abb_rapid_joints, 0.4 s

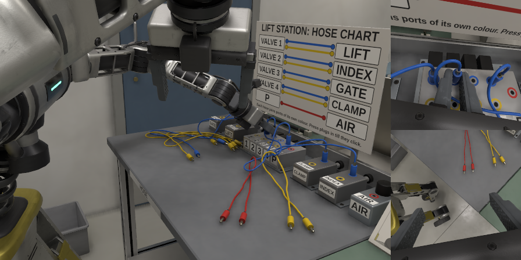R joints 134 69 -101 111 133 -85 -24, 356 -207 319, 10 51 -85, 96 -28 -5, 100. L joints 89 49 -106 88 37 -47 -103, 646 307 73, 78 13 -62, 17 -99 0, 12. Torso joints 389. Base. Camera 287 -673 431, 12 94 -33, 99 -12 0
T_ROB_R: MoveAbsJ [134.1,68.6,-100.5,111.5,133.3,-84.9,-23.7], vmax, fine, tool0;
T_ROB_R: g_MoveTo 100.0;
T_ROB_L: MoveAbsJ [88.9,49.4,-105.8,87.8,36.8,-47.2,-103.2], vmax, fine, tool0;
T_ROB_L: g_MoveTo 12.2;
Set_torso [389.1];
Set_base [0.0,0.0,0.0];

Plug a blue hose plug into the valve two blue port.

T_ROB_R: MoveAbsJ [133.9,68.0,-100.6,110.9,133.3,-84.9,-23.8], vmax, fine, tool0;
T_ROB_L: MoveAbsJ [87.2,48.1,-106.6,85.2,38.5,-45.8,-104.2], vmax, fine, tool0;
T_ROB_L: g_MoveTo 0.1;
Set_torso [388.2];
